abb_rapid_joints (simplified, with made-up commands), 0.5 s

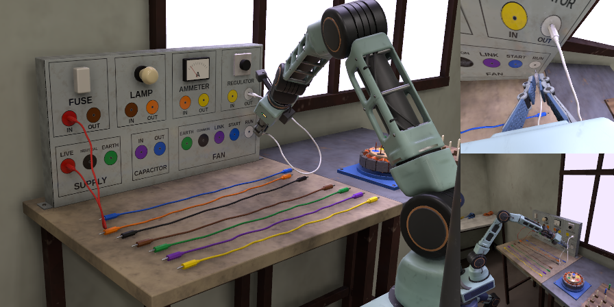R joints -1 33 -25 89 29 9 -54, 740 -257 121, 71 -35 -61, 0 -87 50, 11. Torso joints 221. Base. Camera -421 831 504, 74 -62 -28, -64 -77 2
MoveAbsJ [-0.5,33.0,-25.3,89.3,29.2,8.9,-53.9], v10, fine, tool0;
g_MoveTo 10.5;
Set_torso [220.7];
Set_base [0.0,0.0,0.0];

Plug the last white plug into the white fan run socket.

MoveAbsJ [2.1,35.6,-22.9,86.4,29.8,8.6,-54.8], v40, fine, tool0;
g_MoveTo 0.0;
Set_base [0.2,0.0,0.0];
